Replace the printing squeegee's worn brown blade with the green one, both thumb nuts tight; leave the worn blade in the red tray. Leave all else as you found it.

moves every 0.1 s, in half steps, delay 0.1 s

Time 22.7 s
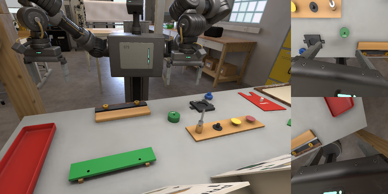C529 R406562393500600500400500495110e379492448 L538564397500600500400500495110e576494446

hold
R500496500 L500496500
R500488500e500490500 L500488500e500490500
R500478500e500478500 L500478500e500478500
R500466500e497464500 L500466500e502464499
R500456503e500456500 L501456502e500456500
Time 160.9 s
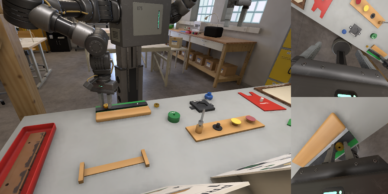C529 R455598403500600500403500524026e403499392 L601511445500600500418500443110e607441507

hold
hold
R498498501500526500500
R500498500500570500500e503496497
R500500500500606500500
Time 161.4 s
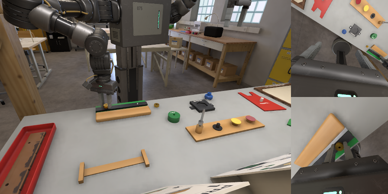C529 R455598403500600500406500535025e402499392 L601511445500600500418500443110e607441507

R501500502500620500500
R501500502500622500500
R501500502500624500500e500498500 Le501500502
R500500500500622500500
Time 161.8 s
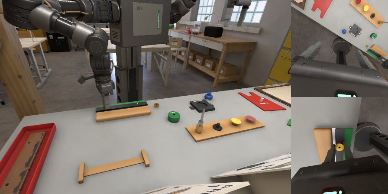C529 R455598403500600500460500592025e403499392 L600511445500600500418500443110e607441507

R500500500500622500500
R500500500500624500500e499500498
R500500500500624500500
R500500500500622500500
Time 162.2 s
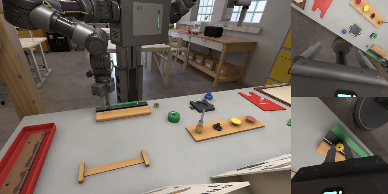C529 R455598403500600500542500591025e403499392 L601511445500600500418500443110e607441507

R500500500500622500500e499500498
R500500500500624500500
R500500500500622500500
R500500500500624500500e499500498
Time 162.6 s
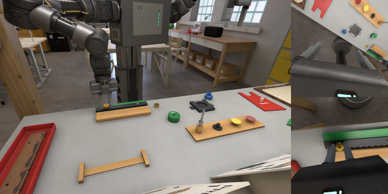C529 R455598403500600500595500531025e403499392 L601511445500600500418500443110e607441507

R499500498500624500500
R499500498500622500500
R499500498500622500500e500498500
R500500500500624500500
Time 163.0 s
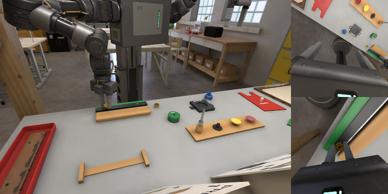C529 R455598403500600500586500450025e402500392 L601511445500600500418500443110e607441507

R500500500500624500500
R500500500500624500500
R500500500500624500500e502498499
R500500500500624500500
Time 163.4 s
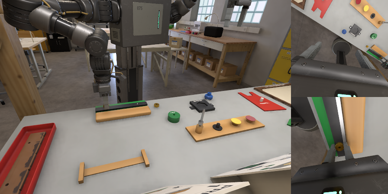C529 R455598403500600500521500402025e402500392 L601511445500600500418500443110e607441507

R498500501500622500500
R498500501500622500500
R498500501500622500500
R498500501500598500500e502496499
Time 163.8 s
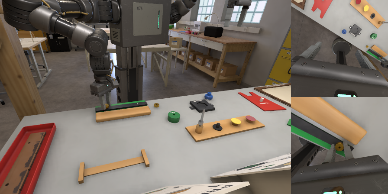C529 R455598403500600500441500419025e402500392 L601511445500600500418500443110e607441507

R500500503500554500500
R500500503501518502500
hold
R500500500
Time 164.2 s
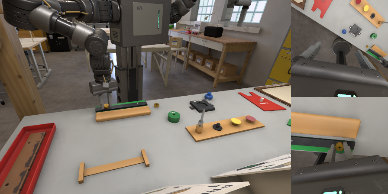C529 R455598403500600500417500444025e402500392 L601511445500600500418500443110e607441507

R500500500500500500514
R500500500500500500509
hold
hold
R500500500500492500500
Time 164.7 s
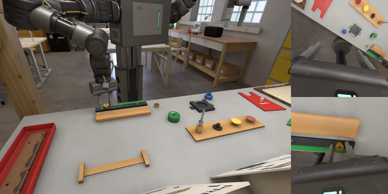C529 R455598403500600500417500444034e402500392 L601511445500600500418500443110e607441507

R500500500500452500500
R500498500500410500500
R500498500500384500500
R500500500500378500500e503494497
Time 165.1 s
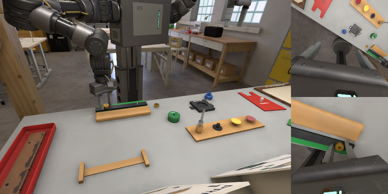C529 R455598403500600500437500422034e402500392 L601511445500600500418500443110e607441507

R500500500500378500500
R500500500500378500500
R501498502500376500500
R500500500500376500500
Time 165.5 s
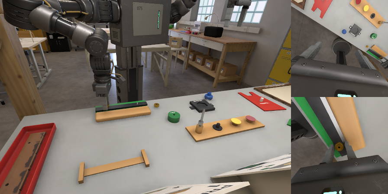C529 R455598403500600500514500401034e403500392 L601511445500600500418500443110e607441507

R500500500500378500500e500496497
R500500500500378500500
R500498500500376500500
R500500500500378500500
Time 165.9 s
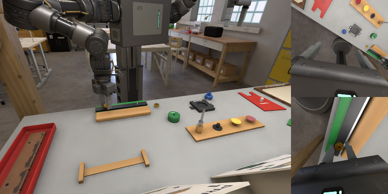C529 R455598403500600500583500445034e403499392 L601511445500600500418500443110e607441507

R500500500500376500500e500496497
R500500500500376500500
R500498500500376500500
R501498502502378499500e497496500
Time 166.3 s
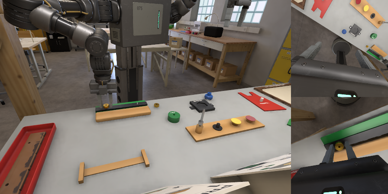C529 R455598403500600500597500525034e403499392 L601511445500600500418500443110e607441507

R501500502502378499500
R500500500500378500500
R498500501500378500500
R500498500500376500500e502496499
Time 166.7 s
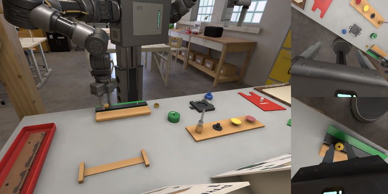C529 R455598403500600500547500588034e403499392 L601511445500600500418500443110e607441507

R500498500500378500500
R500498500500378500500
R500500500500376500500e498498501
R500500500500384500500
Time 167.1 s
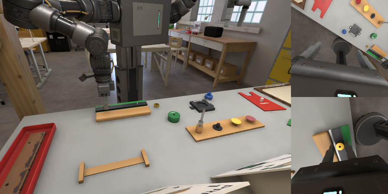C529 R455597403500600500466500594034e403499392 L601511445500600500418500443110e607441507

R500500500500422500500
hold
hold
R500500500500500500466
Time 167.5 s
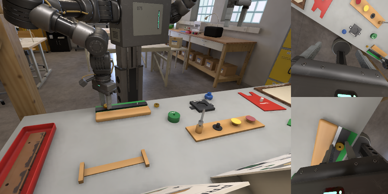C529 R455597403500600500422500562034e403499392 L601511445500600500418500443110e607441507

hold
hold
hold
R500500500500508500500
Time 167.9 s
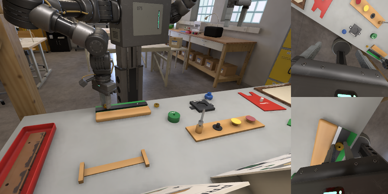C529 R455598403500600500421500562026e403499392 L601511445500600500418500443110e607441507

R500500500500546500500
R500500500500590500500e498498501 Le500500500
R500500500500616500500
R500500500500622500500
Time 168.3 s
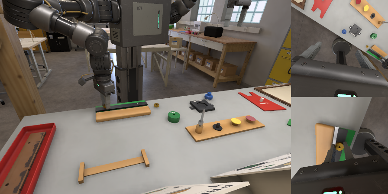C529 R455598403500600500442500582025e403499392 L601511445500600500418500443110e607441507

R500500500500624500500e499500498
R500500500500624500500
R500500500500622500500
R500500500500622500500e500500500
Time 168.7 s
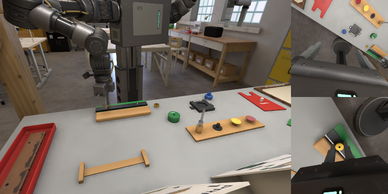C529 R455598403500600500522500598025e403499392 L601511445500600500418500443110e607441507

R500500500500624500500
R500500500500624500500
R500500500500622500500e501502502
R500500500500622500500
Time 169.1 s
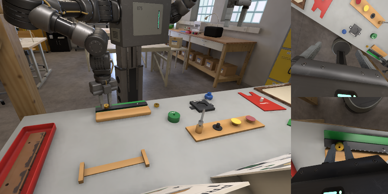C529 R455598403500600500587500549025e402499392 L601511445500600500418500443110e607441507

R500500500498624501500
R500500500498624501500e504500499 Le500502500
R500500500500624500500
R500500500500622500500
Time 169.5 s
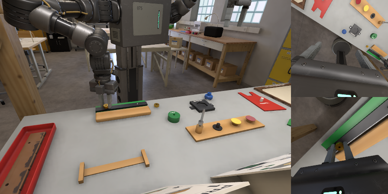C529 R455598403500600500595500468025e402500392 L601511445500600500418500443110e607441507

R500500500500624500500e502500499
R500500500500622500500
R500500500500624500500
R500500500500624500500e502498499
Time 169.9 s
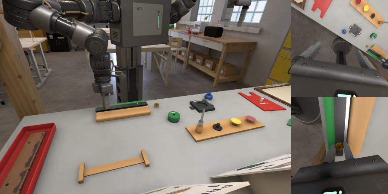C529 R455598403500600500541500409025e402500392 L601511445500600500418500443110e607441507

R500500500500622500500
R500500500500622500500
R500500500500624500500
R500500500500616500500e502498499
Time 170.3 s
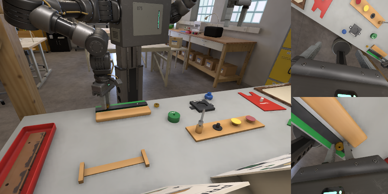C529 R455598403500600500459500409025e402500392 L601511445500600500418500443110e607441507

R500500500500578500500
hold
hold
hold
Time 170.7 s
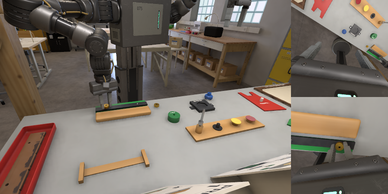C529 R455598403500600500418500443025e402500392 L601511445500600500418500443110e607441507

R500500500500500500514
R500500500500500500508
hold
hold
hold
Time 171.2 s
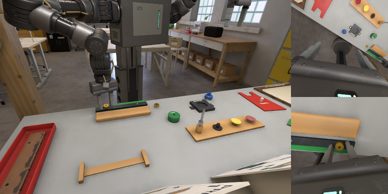C529 R455598403500600500417500444035e402500392 L601511445500600500418500443110e607441507

hold
R500500500500492500500
R500500500500454500500
R500500500500412500500
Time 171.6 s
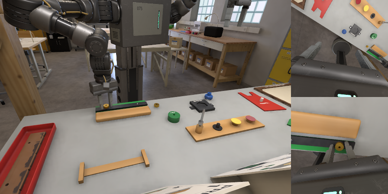C529 R455598403500600500420500440033e402500392 L601511445500600500418500443110e607441507

R500500500500384500500
R500500500500376500500e502496499
R500500500500378500500
R500498500500376500500
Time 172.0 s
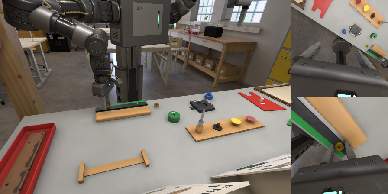C529 R455598403500600500484500401033e402500392 L601511445500600500418500443110e607441507

R501498502500378500500
R500500500500378500500e502496499
R498500501500378500500
R500500500500378500500
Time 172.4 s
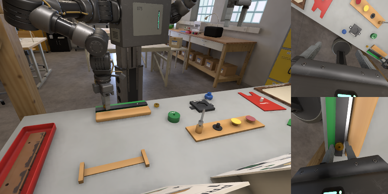C529 R455598403500600500562500422033e402500392 L601511445500600500418500443110e607441507

R501500502500376500500
R500500500500376500500e502496499
R500500500500378500500
R500500500500378500500
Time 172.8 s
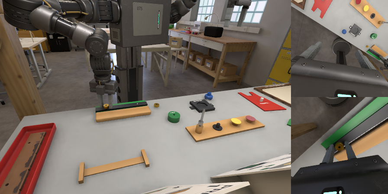C529 R455598403500600500600500494033e403500392 L601511445500600500418500443110e607441507

R500500500500376500500e499500498
R500498500500376500500
R500498500500376500500e502494499
R500500500500376500500
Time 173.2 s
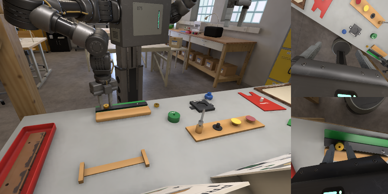C529 R455598403500600500571500570033e403499392 L601511445500600500418500443110e607441507

R500500500502378499500
R500500500502378499500
R500500500500378500500e502496499
R500500500500376500500
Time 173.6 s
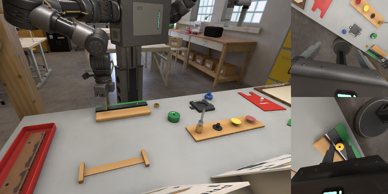C529 R455598403500600500497500600033e402499392 L601511445500600500418500443110e607441507

R501500502500376500500
R498500501500384500500
R498500501500422500500e502496499
R500500500500466500500
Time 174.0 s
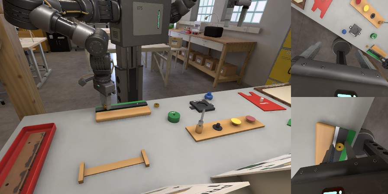C529 R455598403500600500426500567033e403499392 L601511445500600500418500443110e607441507

hold
R500498500500500500466
hold
hold
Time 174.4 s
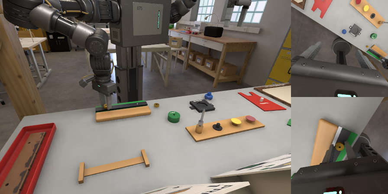C529 R455598403500600500421500562033e403498392 L601511445500600500418500443110e607441507

hold
hold
hold
R500500500500508500500
R500500500500546500500
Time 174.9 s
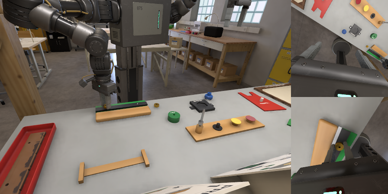C529 R455598403500600500422500562025e403498392 L601511445500600500418500443110e607441507

R500500500500590500500
R500500500500616500500
R500500500500622500500e499500498
R500500500500624500500
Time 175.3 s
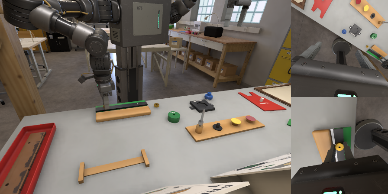C529 R455598403500600500470500595026e403499392 L601511445500600500418500443110e607441507

R500500500500624500500
R500500500500624500500e503498500
R500500500500624500500
R500500500500624500500
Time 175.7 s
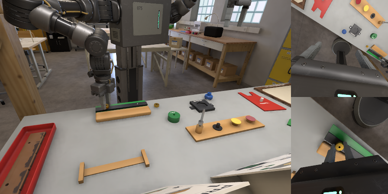C529 R455598403500600500551500586026e403499392 L601511445500600500418500443110e607441507

R500500500500622500500
R500500500500622500500e502498499
R500500500500624500500
R500500500500622500500
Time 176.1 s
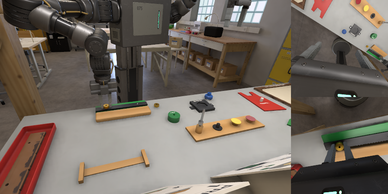C529 R455598403500600500598500520026e402499392 L601511445500600500418500443110e607441507

R500502500500624500500
R500502500500624500500e502500499
R500504500500624500500
R500504500500622500500
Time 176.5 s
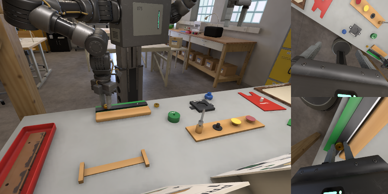C529 R455598403500600500580500440026e402500392 L601511445500600500418500443110e607441507

R500506500500622500500
R500506500500624500500e504502499
R500508500500620500500
R500508500500604500500
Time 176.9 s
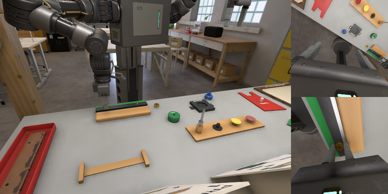C529 R455598403500600500511500401026e402500392 L601511446500600500418500443110e607441507

R500510500500580500500
R498510501502548499500
hold
R498508501
